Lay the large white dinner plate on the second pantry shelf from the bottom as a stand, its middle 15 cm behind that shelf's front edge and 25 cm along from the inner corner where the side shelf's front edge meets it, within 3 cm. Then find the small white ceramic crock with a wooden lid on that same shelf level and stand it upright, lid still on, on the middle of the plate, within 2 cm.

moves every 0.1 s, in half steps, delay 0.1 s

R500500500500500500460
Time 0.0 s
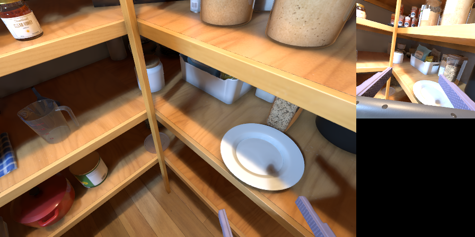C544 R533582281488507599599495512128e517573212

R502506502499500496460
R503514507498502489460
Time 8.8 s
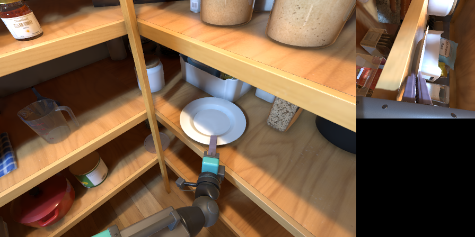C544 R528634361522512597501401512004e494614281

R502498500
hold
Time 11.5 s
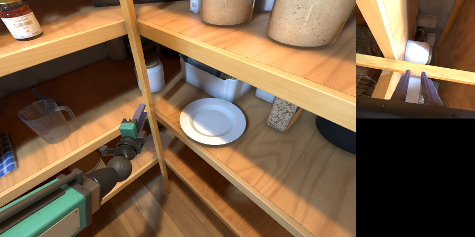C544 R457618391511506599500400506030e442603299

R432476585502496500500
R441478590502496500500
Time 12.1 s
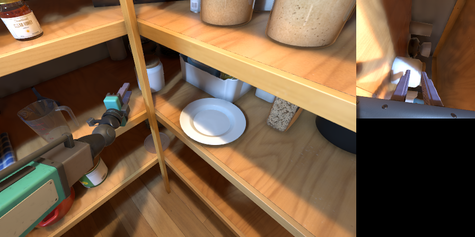C544 R439611419508504600500400504030e428599325

R490492526
hold
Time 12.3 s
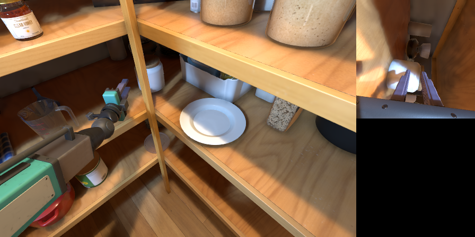C544 R437609424508504600500400504030e426598330

hold
hold
hold
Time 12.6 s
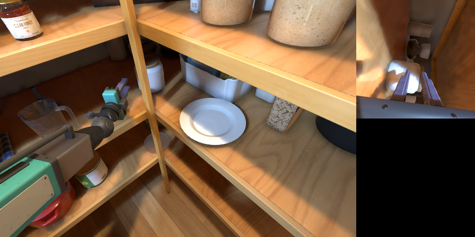C544 R437609424508504600500400504030e426598331

hold
R503496505501500506540
R506492510499502514540
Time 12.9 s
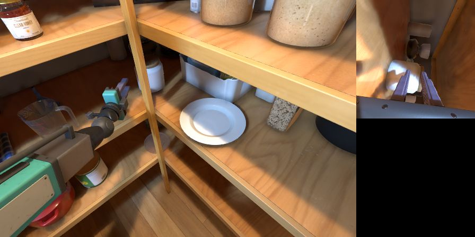C544 R437609424508504600501400504030e426598331

R509488514495506523540
R510484519495506532540
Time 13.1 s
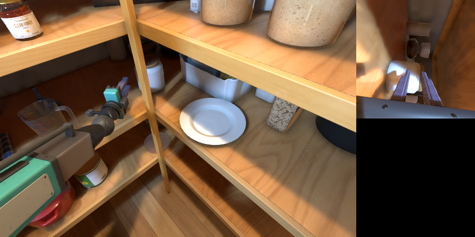C544 R438609425508505600507400505035e426597332

R509482523495508534540
R511484523494510536540
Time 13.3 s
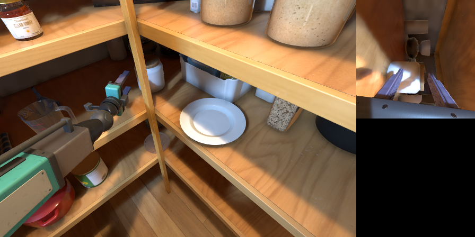C544 R439607427510508599520402506079e426594334

R509484523496510536540
R507486522497510534521
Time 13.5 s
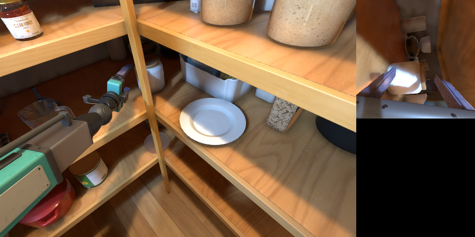C544 R440605430512512598532406508117e426591337

R507484522497512534500
R505486522499514534500
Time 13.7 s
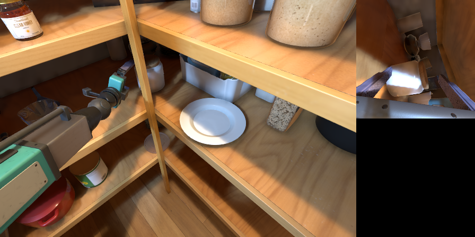C544 R441604432514515598544411507128e426588339

R503488523501514535500
R503490523501514535500
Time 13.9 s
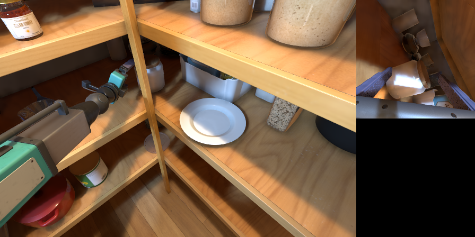C544 R441602434517518597556417505128e424585342

R506490520500514529500
R505490515501514525500
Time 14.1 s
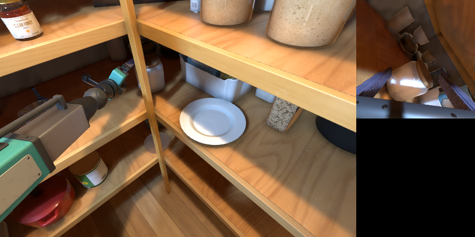C544 R441601437520521596566425503128e423583345

R503492515503514525500
R502494517504516528500
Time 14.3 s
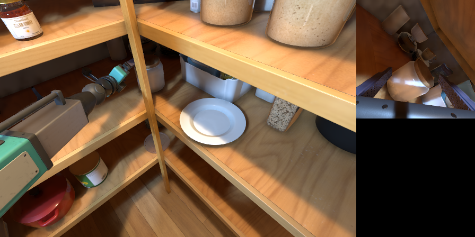C544 R442600438522523595573431500128e422580347

R504494519506520530500
R506494518508520530500
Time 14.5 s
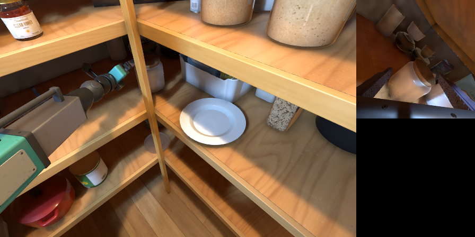C544 R442600440526524594579439494128e421579350

R507494516508520530500
R506496511508520530500
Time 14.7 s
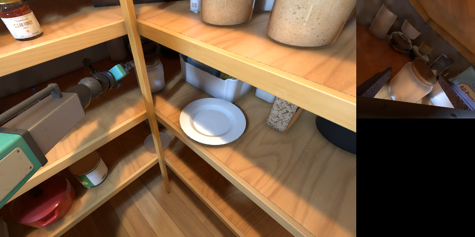C544 R443599442530524592585449486128e419578353

R506498510510520531500
R510500508510520531500
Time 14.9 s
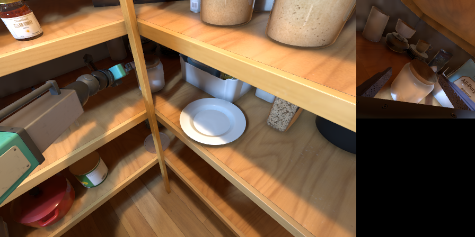C544 R443599443534525591589459478128e417577355

R513502507510522529500
R513502507512522527500
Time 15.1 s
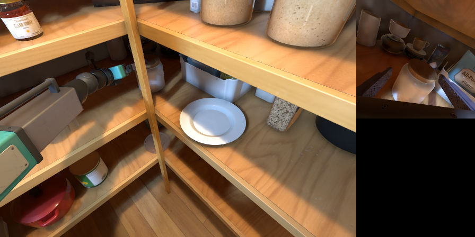C544 R445599444538526589591470470128e415577357

R513502505512520527500
R516502501512520527500
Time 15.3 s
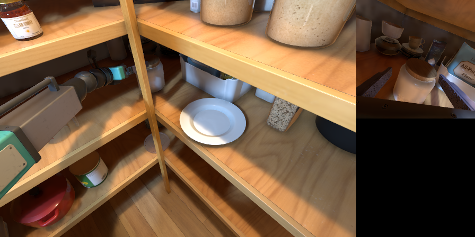C544 R446599445542526587590481462128e414577359

R515500499511518525500
R510500500508514518500
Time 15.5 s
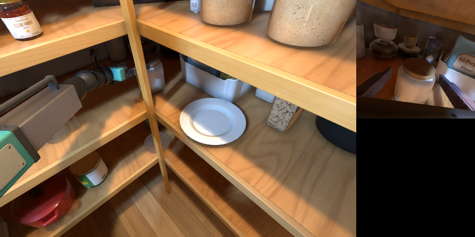C544 R448599445546527585589492455128e413577361

R508500500506510511500
hold
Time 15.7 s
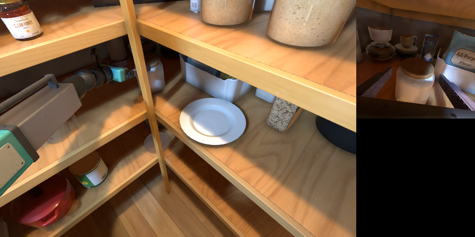C544 R449599445548528583587498451128e413576362

R502500500
R500500500500500500500
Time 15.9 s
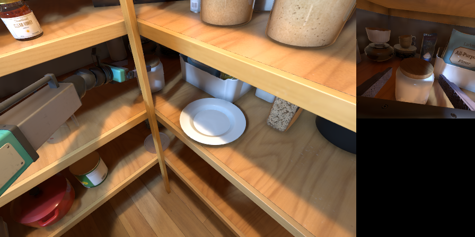C544 R449599445548528583586500450128e412576362

hold
R503502505
R513506517500498500500
R524508532500496500500
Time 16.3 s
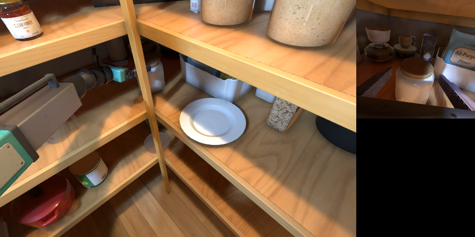C544 R449599445548528583586500450128e413577363

R531508546500494500500
R530508550
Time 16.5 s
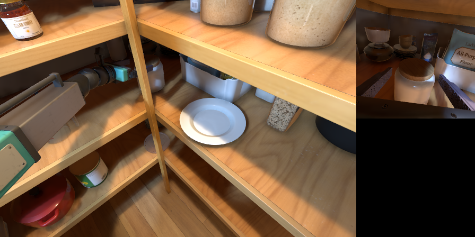C544 R452600449547528584587500451128e415577366

R525506544
R520502537
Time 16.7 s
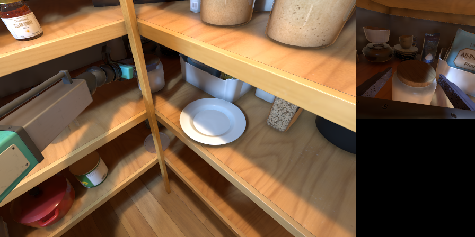C544 R455601454546528584588500452128e419578370

R519500535
R517500532
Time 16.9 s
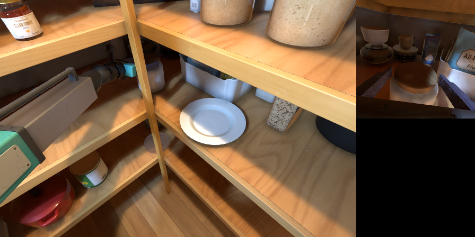C544 R457602458546528584588500452128e421579375

R517502532
R513500525
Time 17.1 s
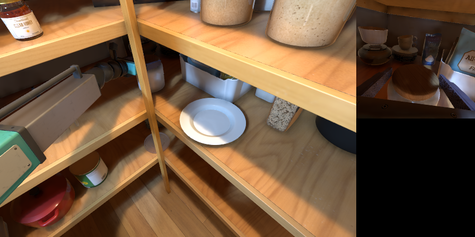C544 R459602462546528584588500452128e423579378

R507500514
hold
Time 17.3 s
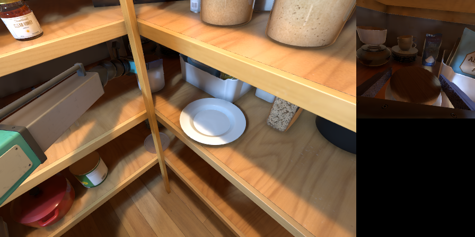C544 R461602465546528584588500452128e424579381

R500500500500500500460
R500500500500500500460
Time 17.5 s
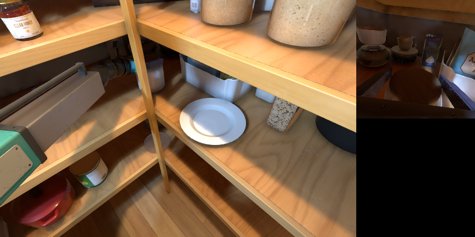C544 R461602465546528584588500452128e425579382

R500502500500500500460
R498502500500498500460
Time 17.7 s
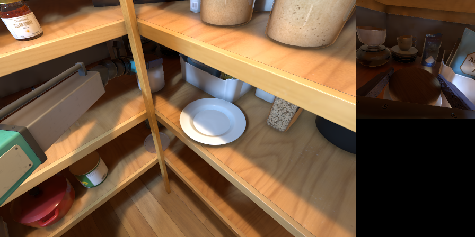C544 R461602465546528584588500452119e425579382

R498500500500500500490
R498500500500500500490
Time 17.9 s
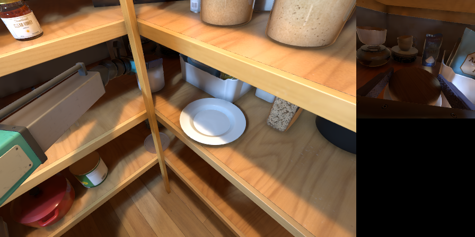C544 R461602465546528585588500452119e425579382

R498500500500500500490
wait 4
R497502487500502500500
R494504472500504500500
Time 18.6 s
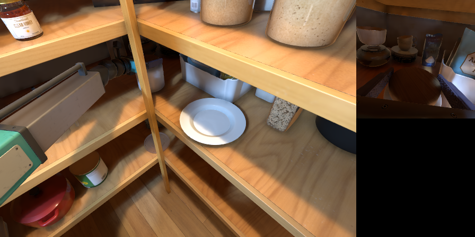C544 R461602465546528584588500452119e425579382

R495506458500512500500
R497506450500520500500
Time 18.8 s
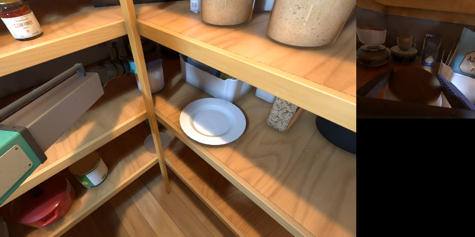C544 R460602463547527584587500451119e424579380

R496506452500526502500
R497506456500528502500
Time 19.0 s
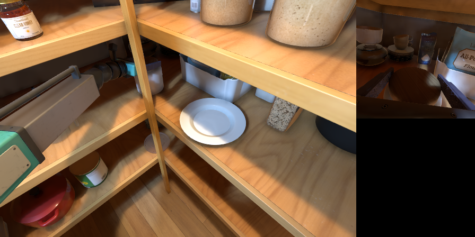C544 R460602458553527581584500445119e420579377

R498506461500530502500
R498506463500530500500
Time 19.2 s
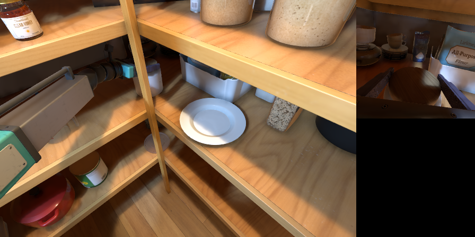C544 R460602454560527575578500437119e415579377

R497506467502530500500
R497506469500530500500
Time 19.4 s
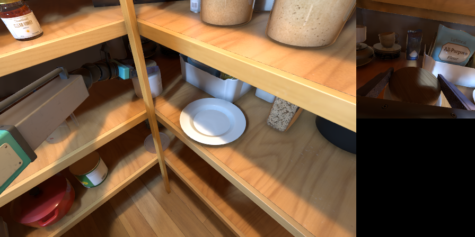C544 R460602450568527568571500429119e410579378

R498506471500530502500
R496506472500530502500
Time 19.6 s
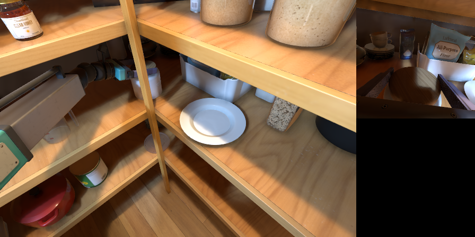C544 R460602447575527560563500422119e406580380

R496506472500528500500
R495506474500528500500
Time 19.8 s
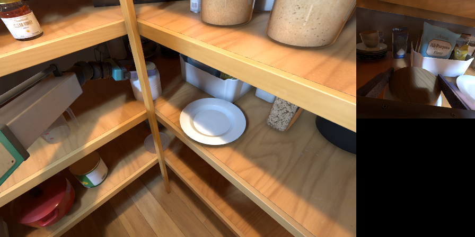C544 R460602444581527552554500416119e403580384

R495506474500530502500
R495506476500530502500
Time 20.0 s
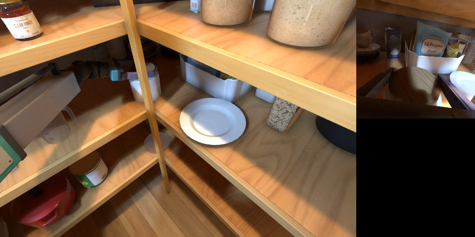C544 R460602442586527543545500411119e400580387

R495506476502530500500
R495506478502530500500
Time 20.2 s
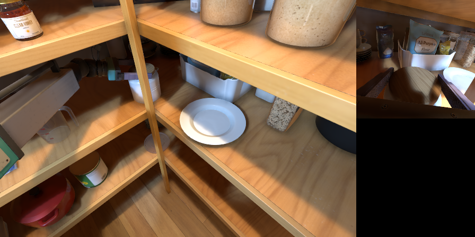C544 R460602439590527534535499406119e397580391

R494506480502528502500
R494506482502524502500
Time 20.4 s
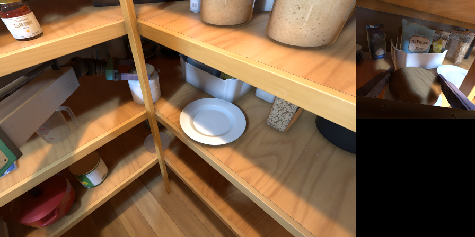C544 R461602437593527524525500403119e395580396

R495506487502520502500
R494508490500514500500
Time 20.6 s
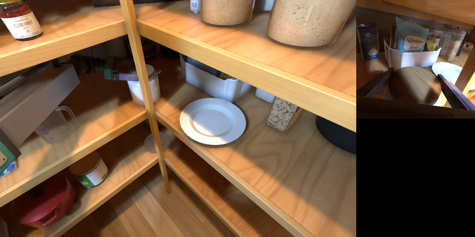C544 R460602435595527516516500401119e394580399

R495512495500508500500
R495516497
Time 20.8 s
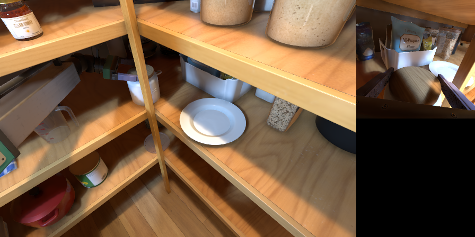C544 R460602434596527511511500401119e394580402

R496522499
R496524499
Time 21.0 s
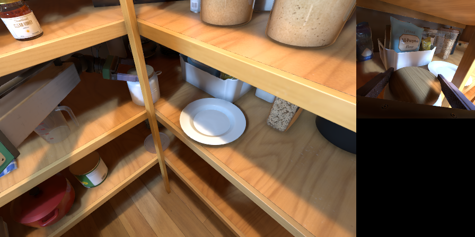C544 R460602434596527510511500401119e393581402

R496526499
hold
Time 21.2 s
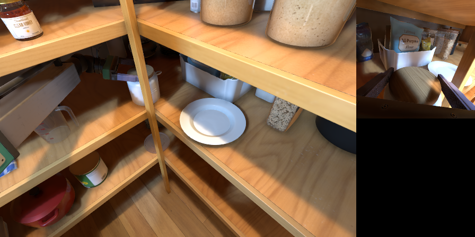C544 R460602434596526510510500401119e393581403

hold
R496514499499502504510
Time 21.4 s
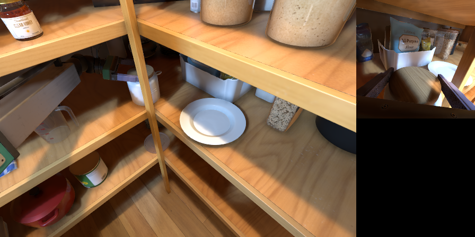C544 R460603434596526510510500401119e393581402

R496504499
R496502499
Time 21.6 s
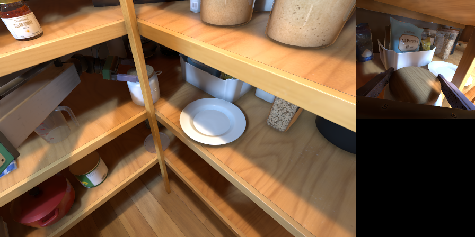C544 R460603434596526510510501401119e393581402

hold
hold
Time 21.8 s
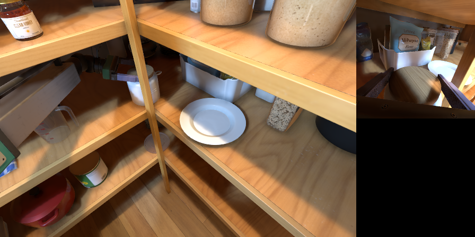C544 R460603434596527510510501400119e393580402

hold
hold
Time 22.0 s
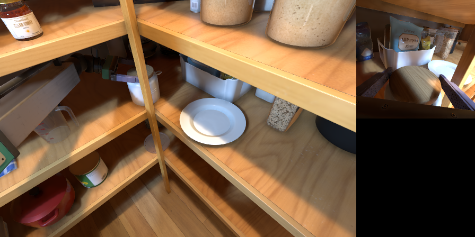C544 R460603434596527509510500400128e393580402

hold
R480496498500498498500
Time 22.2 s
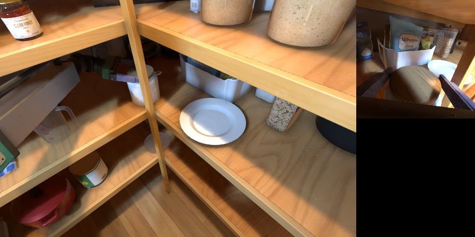C544 R460603434596527509510500400128e393580403

R458494495499498494500
R438490495500498490500
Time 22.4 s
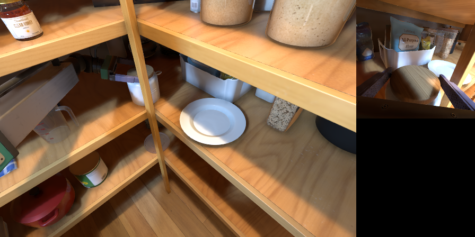C544 R457602433596526510510500401128e392580402

R429488495503498488500
R436488492507490487500
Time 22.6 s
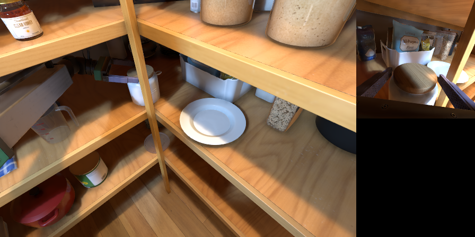C544 R450601433597522511511500401128e386582401

R450488487512482490500
R473486482518474494500
